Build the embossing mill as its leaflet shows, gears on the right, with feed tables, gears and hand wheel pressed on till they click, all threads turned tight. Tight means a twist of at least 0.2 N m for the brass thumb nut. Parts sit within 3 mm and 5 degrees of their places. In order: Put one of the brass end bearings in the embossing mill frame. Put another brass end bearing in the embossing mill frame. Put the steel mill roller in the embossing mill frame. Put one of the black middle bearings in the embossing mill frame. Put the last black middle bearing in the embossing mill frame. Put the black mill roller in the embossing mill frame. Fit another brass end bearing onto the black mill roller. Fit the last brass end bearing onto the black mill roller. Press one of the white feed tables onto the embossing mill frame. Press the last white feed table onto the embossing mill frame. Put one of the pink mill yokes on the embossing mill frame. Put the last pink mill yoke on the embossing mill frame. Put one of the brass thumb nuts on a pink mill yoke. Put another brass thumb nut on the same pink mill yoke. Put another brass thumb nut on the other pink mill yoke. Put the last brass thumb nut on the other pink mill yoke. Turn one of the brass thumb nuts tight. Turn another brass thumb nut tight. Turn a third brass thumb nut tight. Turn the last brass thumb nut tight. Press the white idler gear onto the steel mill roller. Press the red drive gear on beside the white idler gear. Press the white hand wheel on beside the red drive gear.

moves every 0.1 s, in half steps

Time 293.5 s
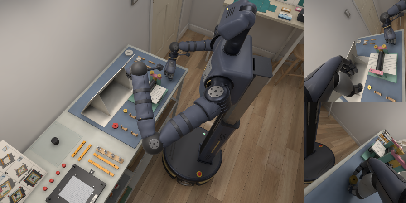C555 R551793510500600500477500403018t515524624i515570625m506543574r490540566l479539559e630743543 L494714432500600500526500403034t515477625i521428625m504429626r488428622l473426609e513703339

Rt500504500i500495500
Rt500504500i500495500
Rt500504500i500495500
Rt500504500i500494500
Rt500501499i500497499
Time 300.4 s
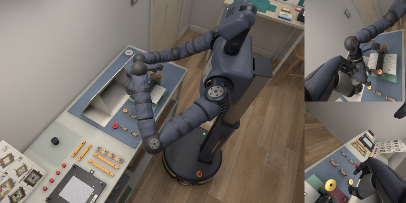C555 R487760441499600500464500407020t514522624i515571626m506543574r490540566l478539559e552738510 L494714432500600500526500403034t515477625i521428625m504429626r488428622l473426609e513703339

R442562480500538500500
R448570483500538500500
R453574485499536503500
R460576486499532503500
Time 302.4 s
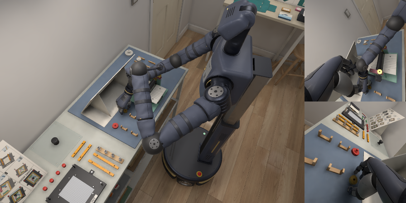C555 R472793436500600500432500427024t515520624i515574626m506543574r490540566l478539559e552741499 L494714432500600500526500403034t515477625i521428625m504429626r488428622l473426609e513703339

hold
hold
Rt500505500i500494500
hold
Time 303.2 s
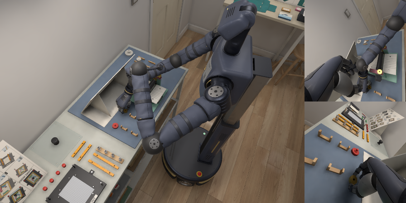C555 R472793436500600500431500427012t515527625i515565626m506543574r490540566l478539559e552742499 L494714432500600500526500403034t515477625i521428625m504429626r488428622l473426609e513703339

Rt500501499i500497499
Rt500505499i500494498m500500499r500500499
Rt500509498i501490497m500500497r500500497l501500497
Ri501491498
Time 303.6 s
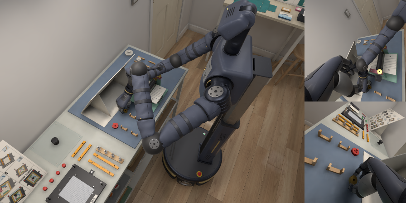C555 R472793436500600500431500427011t515527624i515563625m506543572r490540564l479539558e552742499 L494714432500600500526500403034t515477625i521428625m504429626r488428622l473426609e513703339

Rt500510498m500500497r500500497
Rm500500497r500500497l501500498
Rm500500497l500500498
Rm500500497r500500497l500500498
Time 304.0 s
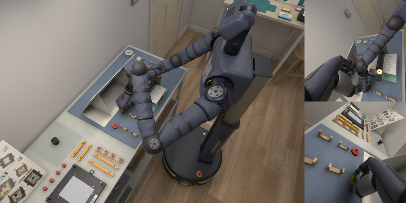C555 R472793436500600500431500427011t515528624i515564626m507544569r491540561l479539555e552742499 L494714432500600500526500403034t515477625i521428625m504429626r488428622l473426609e513703339

Rm500500497r500500497l500500498
R500492500
R500476500m500500497r500501498l500501498
R506456504
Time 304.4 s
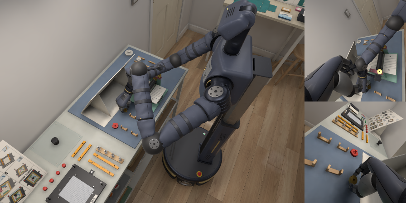C555 R472791436500600500431500427011t515528624i515564626m507544566r491540558l479540553e552741500 L494714432500600500526500403034t515477625i521428625m504429626r488428622l473426609e513703339

R514436514500504500500
R522422521500508500500i502491497m500501498r499501499l500501499
R527414524499510498500
R530414527499512498500
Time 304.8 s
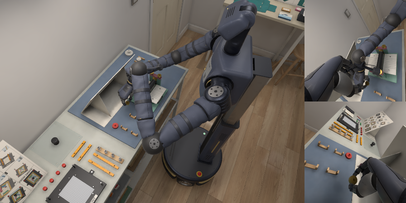C555 R476773440500600500427500431011t515528624i516564625m507545563r490541557l478541551e553741507 L494714432500600500526500403034t515477625i521428625m504429626r488428622l473426609e513703339

R531414528500512500500r500502499l500501499
R537420532502512499500
R544426540501512497500
R549448545499512498500
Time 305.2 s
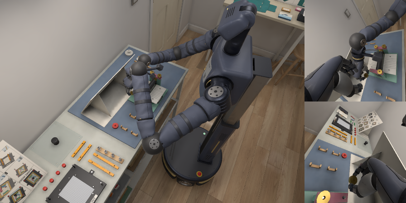C555 R485757448499600500421499438011t515528624i516564625m507545563r490543556l478542551e555740514 L494714432500600500526500403034t515477625i521428625m504429626r488428622l473426609e513703339

R551474546500510500500
R541502537
R521520520501502497500
R507522506
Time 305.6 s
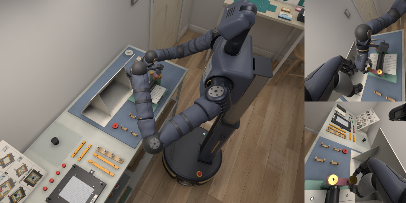C555 R492758454500600500419500441011t515528624i516564625m507545563r490543556l478542551e561742521 L494714432500600500526500403034t515477625i521428625m504429626r488428622l473426609e513703339

R502512499
R499504498
R500500500
hold
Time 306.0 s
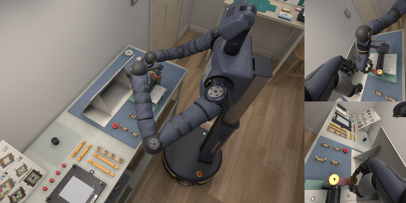C555 R492759454500600500419500441011t515528624i516564625m507545563r490543556l478542551e562742521 L494714432500600500526500403034t515477625i521428625m504429626r488428622l473426609e513703339

hold
R500502500
R499506498502500499500
R502510499
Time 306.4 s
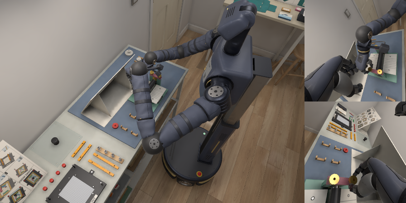C555 R492760454500600501419501441011t515528624i516564625m507545563r490543556l478542551e562742521 L494714432500600500526500403034t515477625i521428625m504429626r488428622l473426609e513703339

R502510499502502499500
R502510499
R500508500t502509498
hold
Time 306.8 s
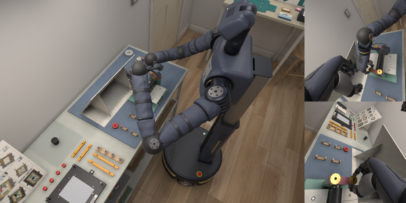C555 R492761454501600502418501442011t515528625i516564625m507545563r490543556l478542551e562743521 L494714432500600500526500403034t515477625i521428625m504429626r488428622l473426609e513703339

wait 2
Lt500501499
Lt499504500i499495501m500504498r500501499
Lt500515501i498484502m501517486r500513493l501506499
Lt500526501i496473500m502527467r501529475l505524489
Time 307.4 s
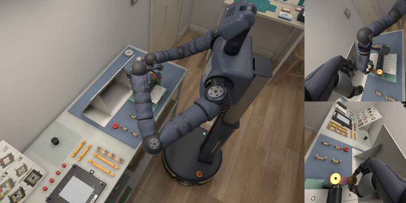C555 R492762454501600502419501442011t516528625i516564625m507545563r490543556l478542551e562743521 L494714432500600500526500403042t515486626i520417627m504441616r488437617l474430609e513703339

Lt500529498i495473497m502522459r502530456l507534470
Lt500520497m501510469r501516459l504526456
Lm501501486r501503475l501509467
Lm500501494r500500491l500500481
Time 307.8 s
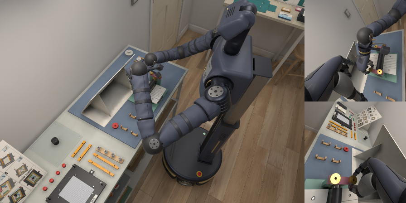C555 R492762454501600502418501442011t516528625i516564625m507545563r490543556l478542551e562743521 L494714432500600500526500403070t515511623i516395624m506457579r490460571l478461565e513703339

Lm500500495r500500498
Lt500501500m500499496r500500498
Lm500499498r501500498
Ll500500499
Lr500500498
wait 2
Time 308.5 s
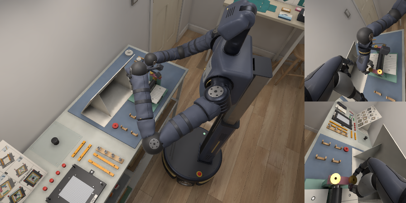C555 R492762454501600502419501442011t516528625i516564625m507545563r490543556l478542551e562743521 L494714432500600500526500403072t515512623i515395624m506456574r490460567l478461560e513703339

Lr500499499
hold
hold
hold
Rt500509497
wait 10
Rt500506499i500495499 Lt500493501i500511501
Rt500501500i500499500 L501502502t500486501i500517501
Rt500499500i500501500 L503504501t500486501i500515501
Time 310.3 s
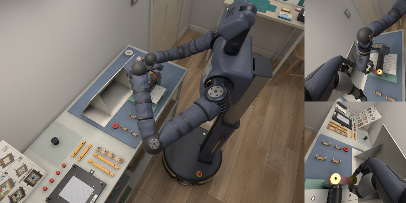C555 R492762454501600502418501442013t516527624i516564626m507545563r490543556l478542551e562743521 L494715432500600500526500403056t515504624i515409625m506456574r490460566l478461560e513703339

R500500500t500498500i500502500 L503506501i499513500
Rt500497500i500503500 L501504502t500496499i500513500
R502498499t500496500i500504500 L501504502t500497498i500512500
R502488499t500497500i500504500m500499502r500499502l500499501 Lt500491499i500512500
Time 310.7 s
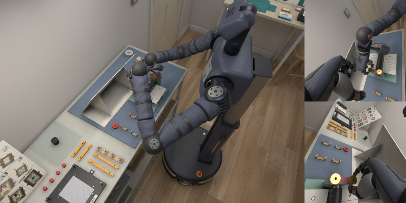C555 R492761454501600502418501442018t516523624i516568626m507545563r490543556l478542551e562743521 L494716432500600500526500403039t515495624i515424625m506456574r490460566l479461560e513703339

R501478502500498500500t500499500i500503500m500499506r500498504l500498504 L501502502t500489500i500505500
R504472505500496500500m500498507r500499503l501497504 L501502502t500488500i500505500
R508474510500494500500i500501500m500499507r500499506l501499505 L503504503t500489500
R514480514500490500500m499500505 L503504503t500494500i499500500
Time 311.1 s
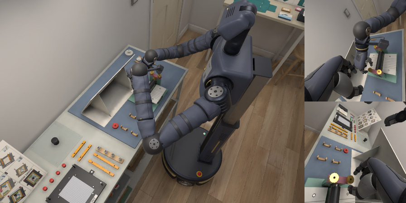C555 R493756455500600502421501439019t516523624i516571626m507542571r490541562l479539556e561741522 L494716433500600500526500403022t515480624i515430625m506457574r490460566l479461560e513704340

R518486517500488500500t499500500i499501500m499501504r500499505l500500503 L501504502500502500500i500506499m500500499r500500499
R519492516500486500500r500500502 L501504502t500499500i500501500m500499500
R518496517500486500500r500500502l500500502 Lt500498500i500502500m500499500
R517500515500488500500 L503504501t500493499i500505499m500500499r500500499l500500499
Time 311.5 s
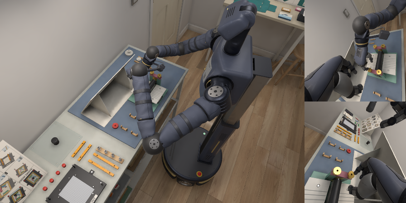C555 R497754459500600502427501432020t515523624i515572626m506543574r490540565l478539559e563740527 L494717433500600500525500403020t515478624i515432625m506456574r490460566l478461559e514704340

R517498515500490500500 L503504501t500499500i500501500m500501500r500500501l501500500
R518498517499488498500 L503504501t500495499i500504499r500500499l500500499
R518496518499486498500 L502508504t500500501i500496501m500500501r500500501l500500501
R528496525500480500500 L511534515500502500500
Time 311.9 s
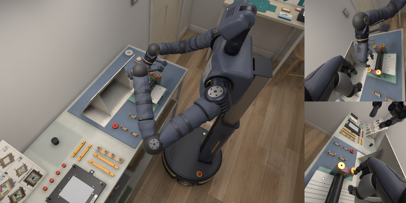C555 R501754462500600501434501425020t515523624i515572626m506543574r490540566l478540559e565740531 L495719434500600500525500403015t515475624i515433625m506457574r490460566l478461559e514705340

R538496534498474501500 L519562527500504500500
R543494543498468501500 L524578533500504500500t500501500
R549494547499464498500 L526584537500506500500
R552494548499462498500 L527586539500506500500
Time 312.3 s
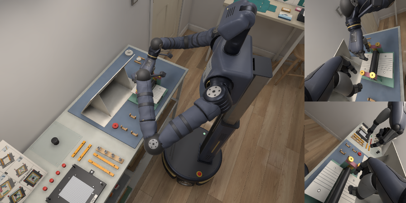C555 R511753471500600501454500411020t515523624i515572626m506543574r490540566l478540559e572737540 L500736441500600500521500402017t515476625i515431626m506457574r490460566l478461560e515713342

R552494548499462498500 L525586535500506500500
R550494549499464498500 L523582530501504502500
R550494549499464498500 L518574523501502502500
R549500545499464498500 L512556513
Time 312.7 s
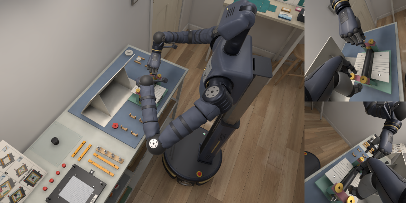C555 R520752480500600500476500403020t515523624i515572626m506543574r490540566l478540559e581733549 L504751446500600500519500402018t515476625i515431626m506457574r490460566l478461560e518722346

R544508540500468500500 L504538505500502500500
R528520525500480500500 L500520500
R512530513499490498500
R503522503
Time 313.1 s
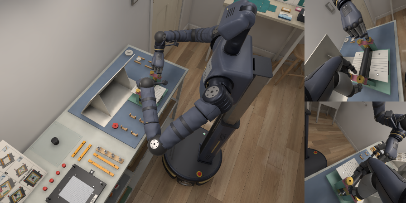C555 R527756486500600499493499400020t515523624i515572626m506543574r490540566l478540559e587732553 L505756447500600500518500402018t515476625i515431626m506457574r490460566l478461560e519724346

R500508500
hold
hold
R500512500i500498500 L500512500
R500522500t501505499i501494499m500500499r500500499 L500522500
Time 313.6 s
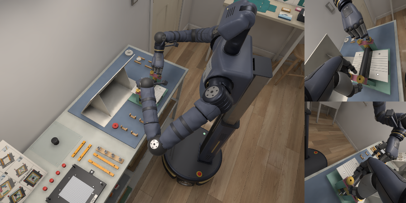C555 R527757486500600500493500400020t515523624i515572626m506543574r490540566l478540559e587733552 L505757447500600500518500402018t515476625i515431626m506457574r490460566l478461560e520724346

R499526498t500502500i500497500m500500501r500500501 L500526500
R503522501t500504499i500496499m501500500r499500500 L497522497
R520514511t500499500i500501500m500500501r500500501 L487514484
R526506522i500501500 L482504473
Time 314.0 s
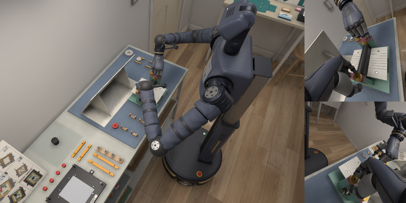C555 R528762487500600499493499400015t515526624i515569625m506543574r490540566l478540559e590734553 L503762446500600500518500402018t515476625i515430626m506457574r490460566l478461560e521726345

R493500520t500498501 L515500483
R452500509 L550500506i500503499
R449500482i499495499 L541502533i501507499
R477500460i499491499 L504502548500500500500i501510499
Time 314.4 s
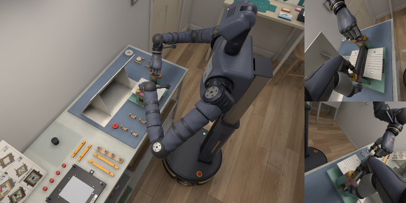C555 R523762488500600499493499400018t515524624i515571626m506543574r490540566l478540559e586734551 L509762446500600500518500402018t515476625i515429625m506457574r490460566l478461560e522727345

R525500462i500497500 L463500532i500503500
R557498485 L444500499i499500500
R553500519i500501500 L459498467t496496499i500499500
R521500541500500500500t506507500 L494498453t494491499
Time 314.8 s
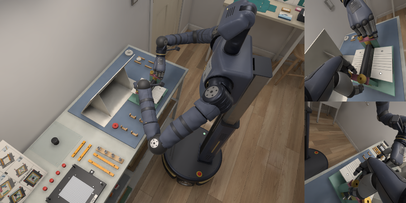C555 R530762485500600500493500400019t514522625i515569626m506543574r490540566l478540559e591734553 L501762448500600500518500402019t516478625i515431625m506457574r490460566l478461560e520726347

R472500537t502503500 L537500468t498497499
R441500513 L558500500t500499500
R448500483 L544502534t501501500
R480500461i499492499 L506504547i502510499
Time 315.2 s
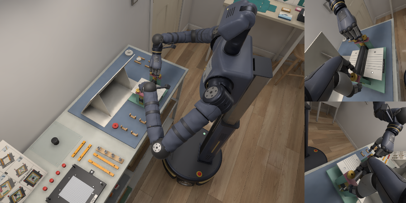C555 R523762488500600500493500400017t516525625i515571626m506543574r490540566l478540559e586734551 L509762446500600500518500402018t515475624i515429626m506457574r490460566l478461560e522727345

R528500463i500497500 L463500532i500503499e479496532
R559498485i500499500 L444498499i500501500
R552500517 L459498467
R518500540t505506499 L494498453t494492499i500499500
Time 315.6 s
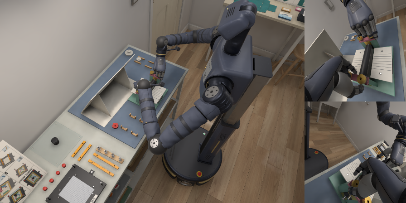C555 R531762485500600500493500400018t514523625i515569625m506543574r490540566l478540559e591734553 L501762448500600500518500402020t516478625i515431625m506457574r490460566l478461560e520726347

R472500537 L535500469
R443502515 L556500501t499499500
R448500483t499499500 L544504534i501505500
R480500461i499493499 L506502547t500501500i501510499
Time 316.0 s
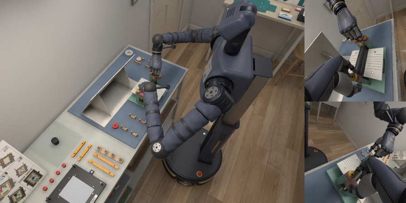C555 R523762488500600500493500400017t515525624i515571626m506543574r490540566l478540559e586733551 L508762446500600500518500402018t515475624i515428625m506457574r490460566l478461560e522727345

R528500463 L465500531i500503500
R559500485i500499500 L444500499
R551500518t503502500 L457498468t496496499i500499500
R519500542t506507500 L492498454t495492499
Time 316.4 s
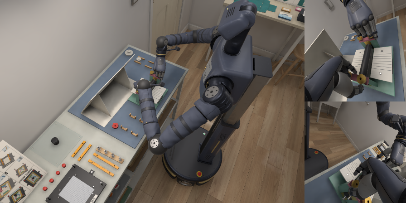C555 R530762485500600500493500400019t513522624i515569626m506543574r490540566l478540559e591734553 L501762448500600500518500402020t516478624i515431625m506457574r490460566l478461560e520726347

R472500537t502503500 L535500469
R443500519 L559502496t500499500
R450500510 L550502506i501505500
R479502506i500492499 L520502502t500501500i501510499
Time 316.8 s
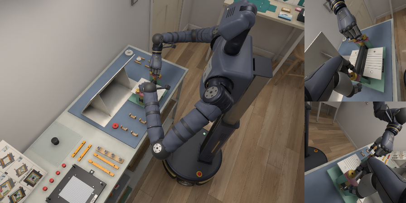C555 R524762490500600500493500400019t515525624i515574626m506543574r490540566l478540559e587733552 L508762444500600501518501402020t515475624i514424626m506457574r490460566l478461560e523727342

R498500501i500495499 Li500507499
Ri500498500
hold
Li501503500
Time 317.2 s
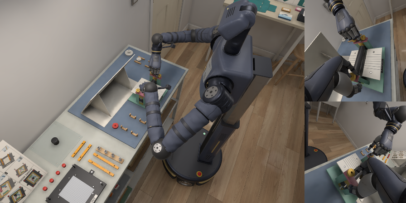C555 R523762490500600500492500400017t515525625i515570626m506543574r490540566l478540559e587733552 L509762444500600500518500402017t515476624i515432625m506457574r490460566l478461560e523727342

R498500486i500498499 L497500514i501502500
R497500460 L492500540
R513500453i500500499 L475500540i500499500
R547500472i500501500 L448500515i499498500
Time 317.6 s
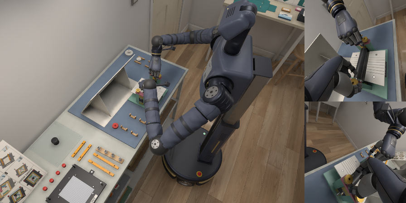C555 R523762484500600500493500400017t514524625i515568625m506543574r490540566l478540559e585734550 L507762450500600500518500402017t516477624i516433625m506457574r490460566l478461560e521728349

R558500504t501501500 L447500481i499498500
R540500534 L473498455t494493499
R496500543t504506499 L518500458
R453500528t501501499 L553500483t500498500i500499500
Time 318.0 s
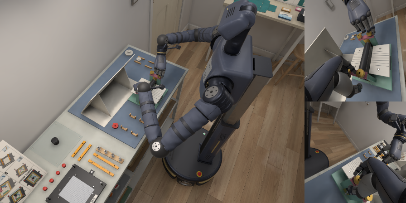C555 R530762489500600500493500400017t515524625i516569625m506543574r490540566l478540559e592732554 L502762444500600500518500402018t515476624i515430625m506457574r490460566l478461560e522725343

R443500497 L552502517
R459502469t499499500 L529504544i502509499
R504502457i499495500 L483500544t500501500i501507499
R547500472i500499500 L448498517i500502500
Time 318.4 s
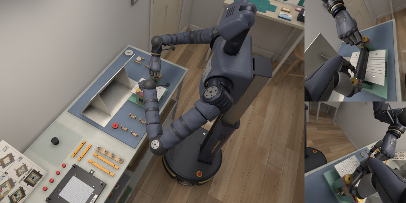C555 R523763484500600500493500400017t515524624i515569625m506543574r490540566l478540559e585734550 L507762450500600500518500402018t516477624i515431625m506457574r490460566l478461560e521728348

R558498504 L449498482
R540500534t506505500 L471498456t494493499e507478458
R496500543t504506500 L515500457t497494499
R453500528t501502500 L552502483t499498500
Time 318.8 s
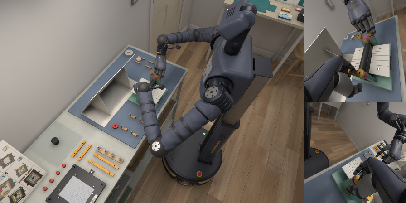C555 R530762489500600500493500400017t515524624i516570625m506543574r490540566l478540559e593732555 L502762444499600500518500402018t515476624i515430626m506457574r490460566l478461560e522725343

R442500496 L552502517i500501500
R459500469t500499500 L532504545i502509499
R504500457i499495499 L485500543i501507499
R547500472i500499500 L448498517i500501500
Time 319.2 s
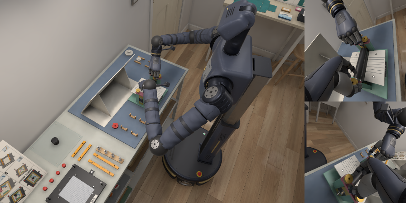C555 R523762484500600500493500400017t515524624i515570625m506543574r490540566l478540559e585734550 L507763450500600500518500402018t516476624i515431625m506457574r490460566l478461560e520728348

R557500503 L447498481t499499500
R541500533t506505500 L471498456t494494499
R496500543t503506500 L515500457t497494499
R453500528t500502500 L552500483t499498500
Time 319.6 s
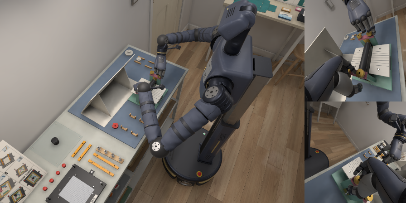C555 R530762489500600500492500400017t515524625i516570625m506543574r490540566l478540559e592732555 L502762444500600500518500402018t515476624i515430626m506457574r490460566l478461560e522725343

R443500497i499499500 L552502517
R459502469i499494499 L530504546t500501500i502509499
R504502457t500499500i499495499 L485500543i501507499
R549500471i500499500 L448498517i500502500
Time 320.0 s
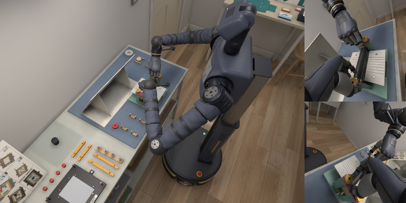C555 R523763484500600500493500400017t515524625i515570625m506543574r490540566l478540559e585734550 L507763450500600500518500402018t516477625i515431625m506457574r490460566l478461560e521728348

R549498497 L455498490t499499500
R514500514 L492498480t494493499i500499500
R484500519t505507499 L520500481t496492499
R485500515t502505499 L515502489t498495499
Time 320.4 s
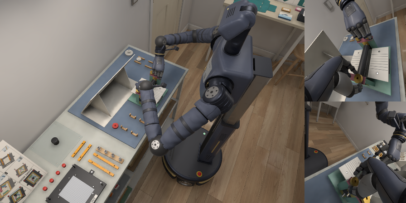C555 R527763486500600500493500400018t515524624i515570626m506543574r490540566l478540559e589733553 L504763447500600500518500402017t515476624i515431625m506457574r490460566l478461560e521727346

Rt500501500 Lt500499500
Lt501501500
hold
hold
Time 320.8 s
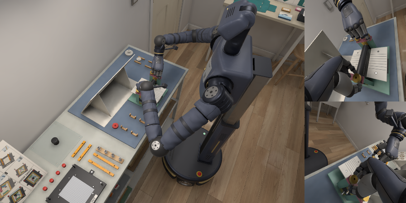C555 R527763486500600500493500400017t516525624i515570626m506543574r490540566l478540559e589733553 L505763447500600500518500402017t515475624i515431625m506457574r490460566l478461560e521727346

R517500510 L484498483
R526500522 L479496470
R493500520 L512496482
R453500506 L551500507
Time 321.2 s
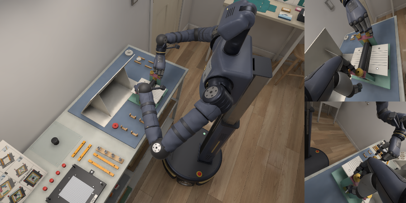C555 R529763489500600500493500400019t515525624i516574626m506543574r490540566l478540559e592732555 L503762443499600500519500402020t515476624i514426626m506457574r490460566l478461560e522725342

R449500480i499494499 L545502536499500498500i501506499
R477500460i499491499 L509504548i501510499
R525500462i500497500 L463500532i500503499
R557498485i500499500 L444500499i500501500
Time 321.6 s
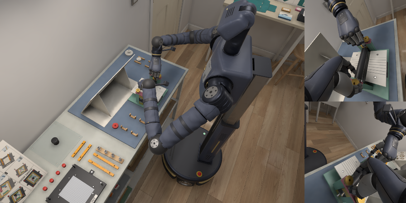C555 R523763484500600500493500400016t515524625i515568625m506543574r490540566l478540559e586734551 L507763450500600500519500402018t516477624i515431625m506457574r490460566l478461560e520728349

R552500517i500501500 L458498465i500499501
R521500541t506507500 L494498453t494491499
R472500537t502503500 L535500469t498497500
R443500515t500501500 L558502500t500499500i500501499
